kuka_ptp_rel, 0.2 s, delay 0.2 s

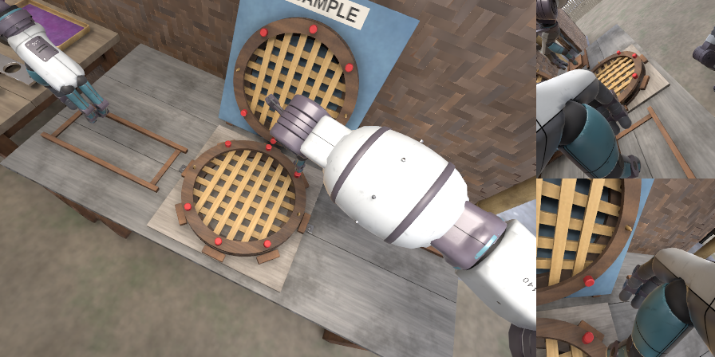R joints 149 32 -108 103 72 -93 110, 801 -105 158, 1 0 -100, 75 -66 1, 62, tips 22 15 153, 34 98 155, 9 98 154. L joints 149 74 -103 91 134 -89 -75, 655 443 202, 1 -3 -100, 8 100 -2, 42, tips 21 -26 153, 29 -89 154, 6 -89 155. Torso joints 278. Base. Camera 386 -57 729, 48 7 -87, 37 -92 13

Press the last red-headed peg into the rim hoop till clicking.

R: PTP_REL {A1 2.35, A2 3.31, A3 0.47, A4 6.49, A5 1.77, A6 -2.10, A7 2.32}
R: GRIP(60.1)
R: SET_thumb({thumb_x 0.0, thumb_y 1.0, thumb_z -0.2})
L: PTP_REL {A1 0.03, A2 0.00, A3 0.02, A4 -0.09, A5 0.04, A6 -0.07, A7 -0.06}
L: GRIP(42.4)
